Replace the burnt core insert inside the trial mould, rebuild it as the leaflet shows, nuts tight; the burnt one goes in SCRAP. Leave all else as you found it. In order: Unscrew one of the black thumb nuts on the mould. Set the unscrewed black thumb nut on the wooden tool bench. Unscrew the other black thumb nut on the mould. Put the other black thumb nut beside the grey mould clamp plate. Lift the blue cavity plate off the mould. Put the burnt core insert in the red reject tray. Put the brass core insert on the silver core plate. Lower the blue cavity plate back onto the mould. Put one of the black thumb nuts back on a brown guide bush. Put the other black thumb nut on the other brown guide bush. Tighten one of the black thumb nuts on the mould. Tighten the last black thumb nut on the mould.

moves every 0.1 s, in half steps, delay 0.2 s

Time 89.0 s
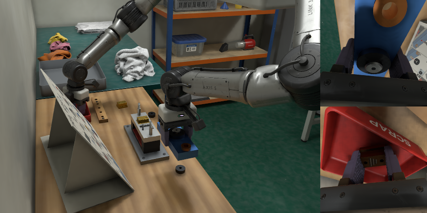C528 R418658529492600498586506450038e475568573 L515628435500600500405500468058e574557384

hold
hold
hold
hold
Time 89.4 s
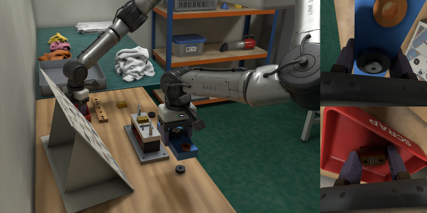C528 R418658529492600498586506450048e475568573 L515628435500600500405500468058e574557384

R503476499503500490500
R504452500503500484500
R503432504503496488500e479470539
R510430512503490495527e485468559
R538444527501474498500e500472582
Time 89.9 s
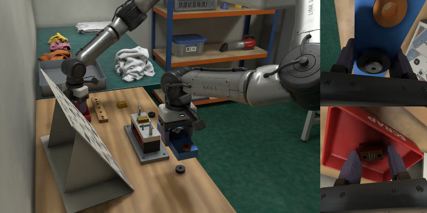C528 R419652529498600500587501450048e473565577 L515628435500600500405500468058e574557384

R565464545498458499500e514476598
R585484559499446497500
R589496563501436498500
R590504562500432500500
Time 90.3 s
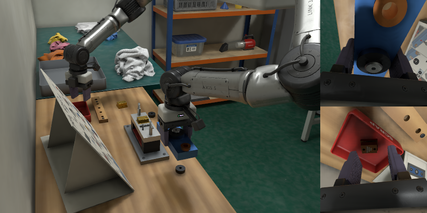C528 R428641536499600500596501471052e475559596 L515628435500600500405500468058e574557384

R589510563500432500500
R589514563501436498500
R585514559501444498500
R567512546498460499500
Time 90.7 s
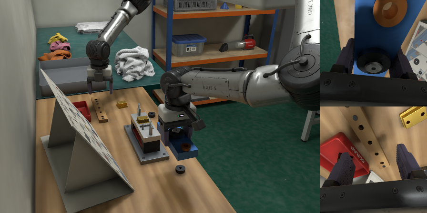C528 R447642549499600500598501519075e481554613 L515628435500600500405500468058e574557384

R549510533498476499500
R525506517
hold
hold
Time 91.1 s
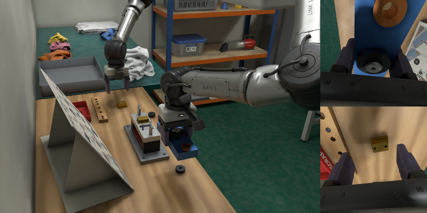C528 R460645558500600500590501543075e485551620 L515628435500600500405500468058e574557384

hold
hold
hold
R503516490500498500481
R508534484
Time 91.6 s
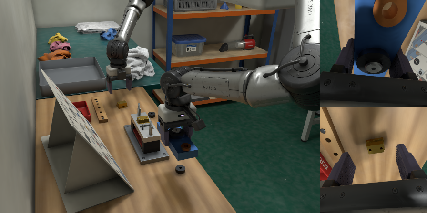C528 R460645558500600500590500543075e485551620 L515628435500600500405500468058e574557384

R511552477
R511556478
R507550486
R503536495
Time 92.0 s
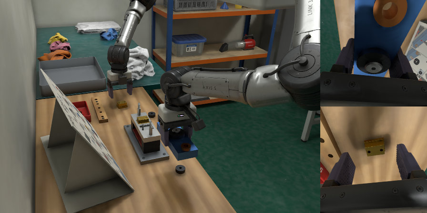C528 R462652555500600500590500544068e485557614 L515628435500600500405500468058e574557384

R500522500
R500510500
hold
R498500499
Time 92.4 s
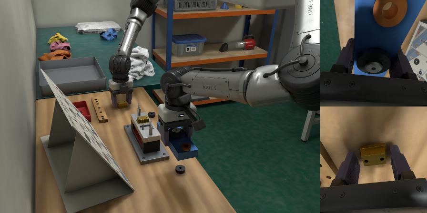C528 R463659553500600500590500544056e486561612 L515628435500600500405500468058e574557384

R498500499500500500472
hold
hold
hold
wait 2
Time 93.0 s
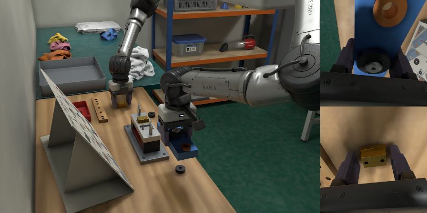C528 R463660553500600500590500544049e486561611 L515628435500600500405500468058e574557384

hold
hold
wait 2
R499474497
R502446492
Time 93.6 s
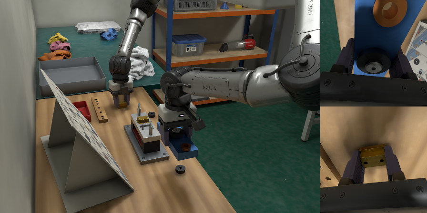C528 R463660553500600500590500544038e486561611 L515628435500600500405500468058e574557384

R507422477500502500500e484466519
R516412459
R523412438500504500500
R528422425
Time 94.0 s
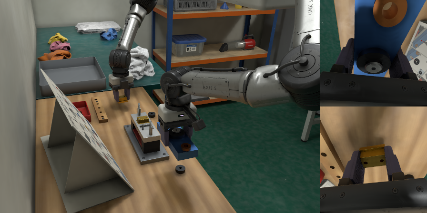C528 R464648550500600500590501543038e484555615 L515628435500600500405500468058e574557384

R531434413500504500500
R533442409500504500500
R536452404500504500500
R537460400500504500500
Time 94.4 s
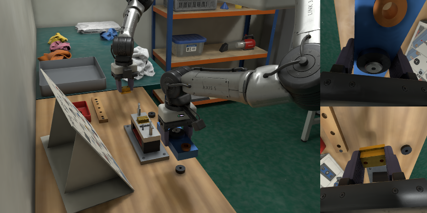C528 R470632535499600500591501541038e480557609 L515628435500600500405500468058e574557384

R538468399499506497500
R539474397498506499500
R541482398500504500500
R542490396500504500500
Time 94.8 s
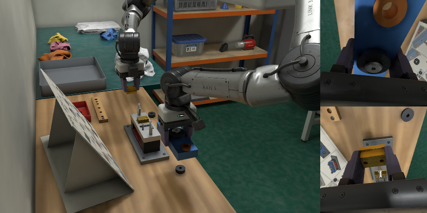C528 R478624514500600500593500537038e478565592 L515628435500600500405500468058e574557384

R540498395500504500500e502530396
R539508397500504500500
R537526402
R533542414498502499500
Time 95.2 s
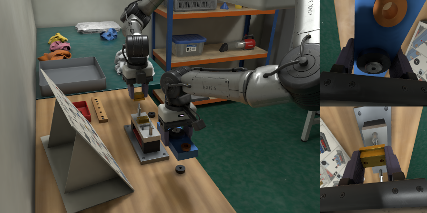C528 R486623492500600500594500534038e479572571 L515628435500600500405500468058e574557384

R524548442
R510546474499502502500
R501532494
R500514500
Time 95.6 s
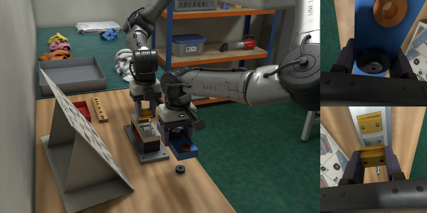C528 R492632477500600500594500533038e484577557 L515628435500600500405500468058e574557383

R498504499
hold
hold
hold
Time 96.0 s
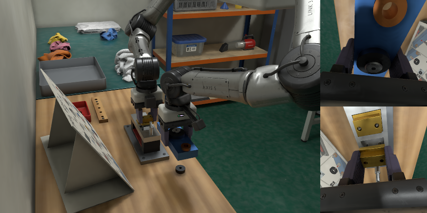C528 R492635477499600500595501533038e485577557 L515628435500600500405500468058e574557383

R500506500501500503500
R500514500504500506500
R500518500
R498518499
R498512499
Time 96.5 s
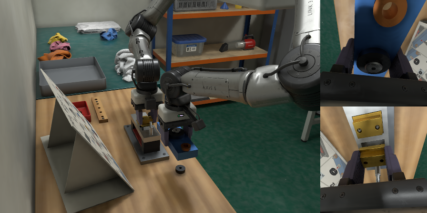C528 R493637477497600501595502533038e485578556 L515628435500600500405500468058e574557384

R501506498
R504502497
R504502495
R502502496
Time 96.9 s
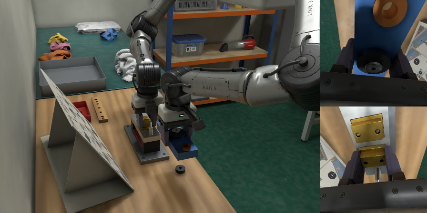C528 R493640477497600502594502533038e486578556 L515628435500600500405500468058e574557383

R500504500499500497500
hold
hold
hold
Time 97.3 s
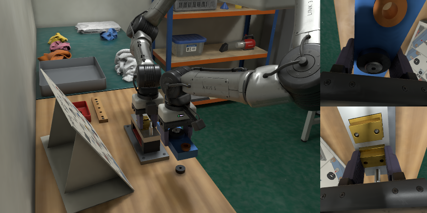C528 R493640477498600501595502532038e486579556 L515628435500600500405500468058e574557384

R498502499499500497500
R498506499497500496500
R497506501497500496500
R498504499498500499518
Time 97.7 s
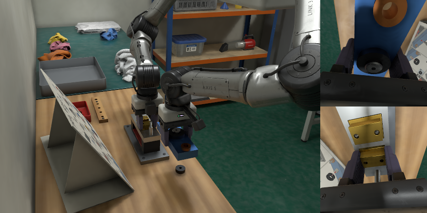C528 R493641477499600500595501533038e487579556 L515628435500600500405500468058e574557384

R498502499
hold
hold
hold
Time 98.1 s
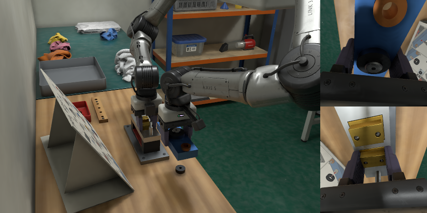C528 R492642477500600500595500533038e487579557 L515628435500600500405500468058e574557384

hold
hold
hold
R500480500
R503460504500496500519
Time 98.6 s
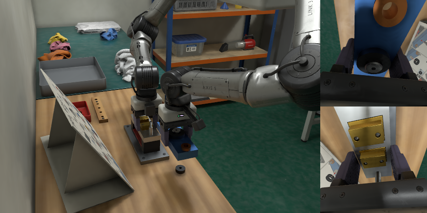C528 R492642477500600500595500533056e487579557 L515628435500600500405500468058e574557384

R518452522500486500500
R534460545500476500500 L496494503
R545474568501464498500 L490486520
R546488584501454498500 L479478539
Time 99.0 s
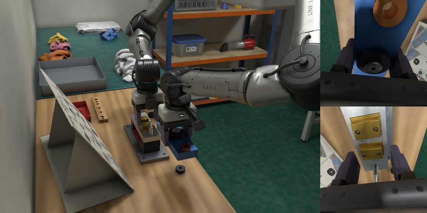C528 R495634480499600500592501539056e484577562 L515628435500600500405500468058e574557384

R533498596502448501500 L465468563
R522506602502444501500 L457464579
R506512603500440500500 L453462588
R491518600501440498500 L451466587
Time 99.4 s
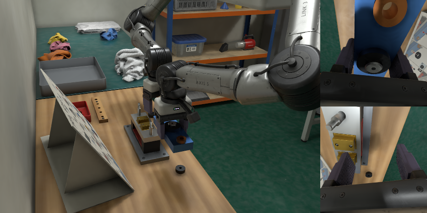C528 R504632498499600500574501567075e481573578 L510624445500600500405500468058e565561389

R474524594501442498500e475446575 L452470590
R463530589500444500500 L452478590
R453536582500450500500 L452490590
R452542572500458500500 L453504588
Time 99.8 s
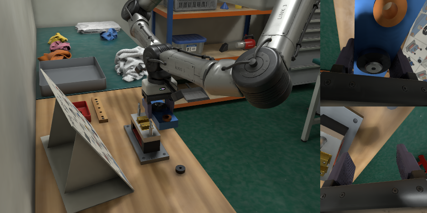C528 R501636518500600500539500592075e477563594 L501618463500600500405500468058e550564402

R458542549500470500500 L463526571
R473536527500482500500 L474546549
R489522508500492500500 L489550523
L496542507
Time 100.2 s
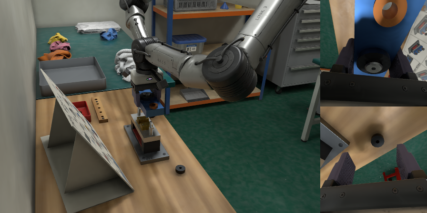C528 R492645532500600500513500599075e476558600 L492622480500600500405500468058e541569417

L500532500
R499498497500500500500 L499526497
L500516500
L500506500
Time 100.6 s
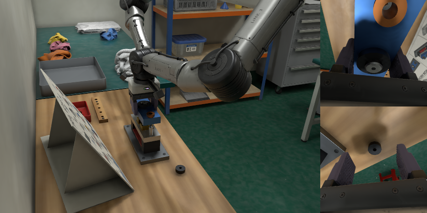C528 R491647532500600500511500599075e476558600 L491631482500600500405500468058e542571420

hold
hold
hold
L499504497
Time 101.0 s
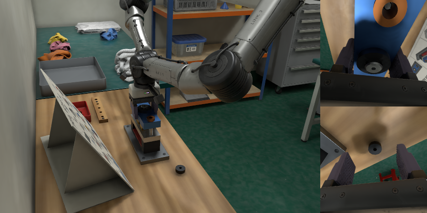C528 R491646532500600500510500599075e476558600 L491634482500600500405500468058e542572420

L499514497
L500522500e499502506
L499520502e499502506
L498520499e499504506
L498516499e502506505
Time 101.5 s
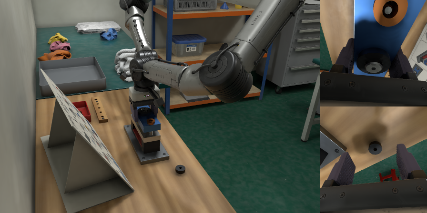C528 R491646532500600500511500599075e476558600 L491638482500600500405500468058e542572421

L500510500e502504505
L500502500e501500503
L498498499e500498500
Le498500499
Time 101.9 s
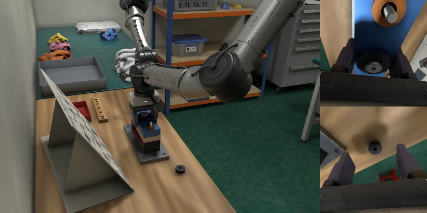C528 R491646532500600500511500599075e476558600 L491641482500600500405500468058e543573423

hold
hold
L500502500500500500522
hold
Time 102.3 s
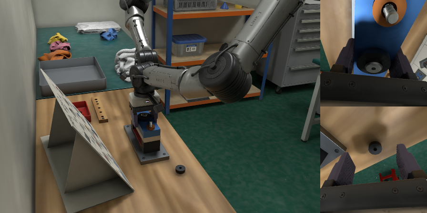C528 R491646532500600500511500599075e476558600 L491642482500600500405500468058e542574423

hold
hold
hold
L501500498
R502502501500500500481 L501496498
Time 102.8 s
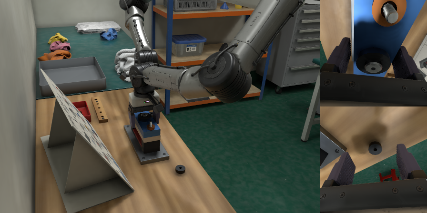C528 R491647532500600500511500599075e476558600 L491642482500600500405500468080e542574423

R509516500 L500472500500496500500
R517534497 L502448496500486500500
R522550495 L515430483500462500500
R522558495 L532428467500436500500
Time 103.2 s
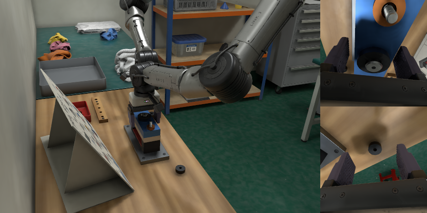C528 R492649532500600500511500599067e477560599 L491638482500600500406500466080e542573421

R517550497 L543444452500420500500
R507536499 L548468448500414500500e565514458
R499520502 L549488446500414500500
R499510502 L548500448500414500500
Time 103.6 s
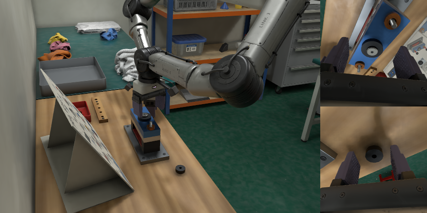C528 R496659531500600500510500599056e480566595 L497625474500600500432500427080e553574412

R500504500 L549510450501414498500
L546514451501414498500
L543520452500414500500
L543526452500414500500
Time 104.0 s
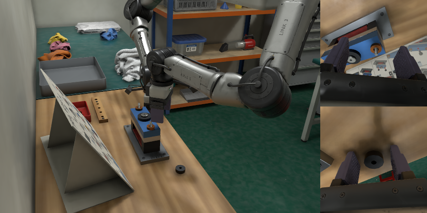C528 R496662531500600500511500599056e481566595 L507625464500600500488500401080e569579408

L543534452500414500500
L541542453498414499500e573514505
L538556458498414499500e568514511
L534566461500418500500
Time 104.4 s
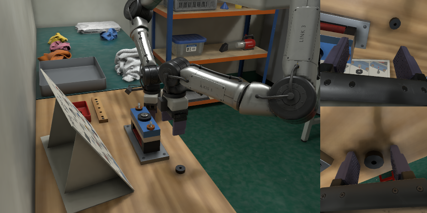C528 R496662531500600500511500599056e480566595 L516631454500600501549501413080e586583408

L526566475500436500500
R500500500500500500464 L513556486500456500500
L504532497499478502500
L501510498
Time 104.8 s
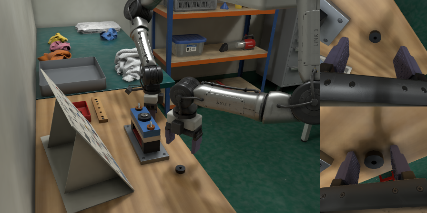C528 R496662531500600500511500599056e480566595 L523644447501600500586500449080e596586412

hold
hold
hold
hold
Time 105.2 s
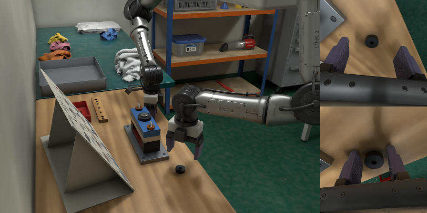C528 R496662531500600500511500599037e480566595 L523647446500600500589500454080e596586413

hold
hold
hold
R499476497500490500500 L495516493500500500476
R497450492500476500500 L492534485
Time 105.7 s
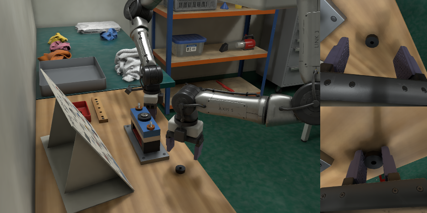C528 R496662531500600500511500599029e480566595 L523647446500600500589500454080e596586413

R491430478500454500500 L487552480
R488426465500434500500 L489558481
R485432457500422500500 L493550488
R483440456503418499500 L498536495
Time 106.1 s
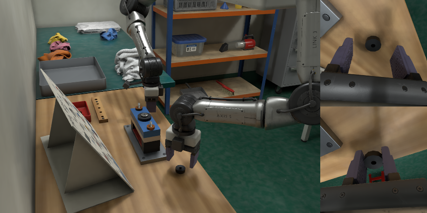C528 R495649527499600499480500598029e474560593 L521656443500600500589500454059e594587415

R484446455503418499500 L500520500500500500500
R485450453500416500500 L500510500
R485452453500416500500e457450441
R482452449500418500500
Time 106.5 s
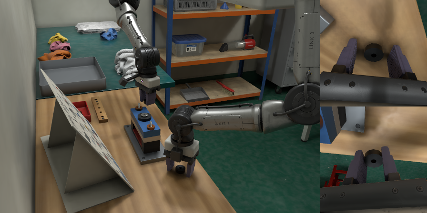C528 R491637518500600500428500569029e464551583 L520662442500600500589500454056e593588417

R479454443500418500500
R479458439501418498500
R481474439501430498500
R482492447500448500500
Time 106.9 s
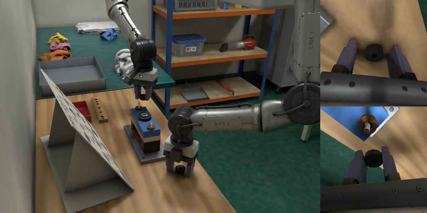C528 R488628506500600500401500516029e457540569 L520662442500600500589500454056e593588417

R490512466500468500500
R495522487500484500500
R500520500
R499512502 L500500500500500500464
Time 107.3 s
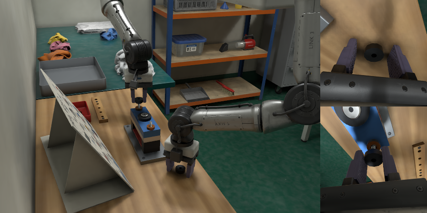C528 R485629498500600500401500489029e456538560 L520662442500600500589500454056e593588417

hold
R499500502500500500500
R499500502
hold
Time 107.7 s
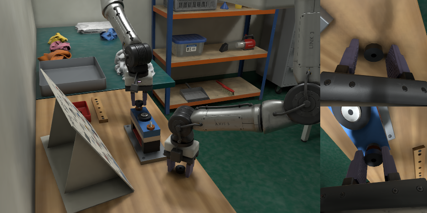C528 R485630498500600500401500489029e456539560 L520662442500600500589500454041e593588417

hold
hold
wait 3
R499504502
R499510502
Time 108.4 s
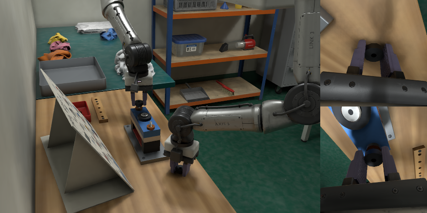C528 R485630498500600500401500489029e456539560 L520662442500600500589500454029e593588417

R499512502
R499512502500508500500
R499514502500546500500
R499514502500586500500
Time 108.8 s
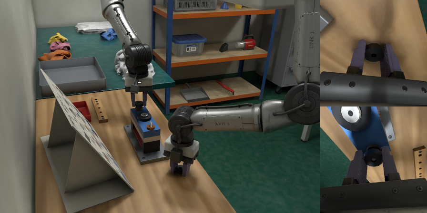C528 R485631498500600500400500490029e456539560 L520662442500600500589500454029e593588417

R499514502500608500500
R501514503500614500500
R501514503500614500500
R501514503500614500500
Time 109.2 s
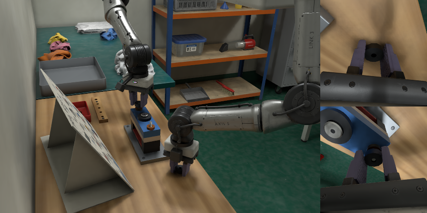C528 R485631498500600500417500556029e460547566 L520662442500600500589500454029e593588417

R502514501500616500500
R502514501500616500500
R502514501500614500500
R502514501500614500500
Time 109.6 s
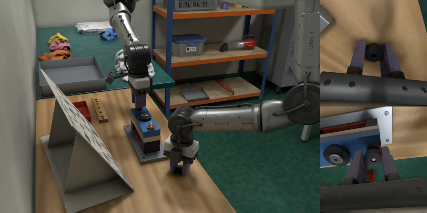C528 R485631498500600500485500599029e465555572 L520662442500600500589500454029e593588417

R500514500500614500500
R501514498500616500500
R501514498500616500500e532538511
R501514498500614500500
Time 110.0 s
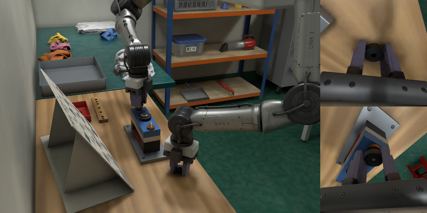C528 R485631499500600500562500578029e471563576 L520662442500600500589500454029e593588417

R501514498500614500500
R501514498500616500500
R499514497500616500500
R499514497500614500500
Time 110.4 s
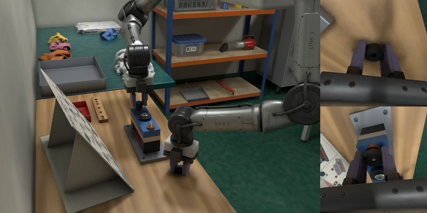C528 R485631499500600500600500508029e478570579 L520662442500600500589500454029e593588417

R499514497500614500500
R498514499500614500500
R498514499500616500500e550536502
R498512499499616502500
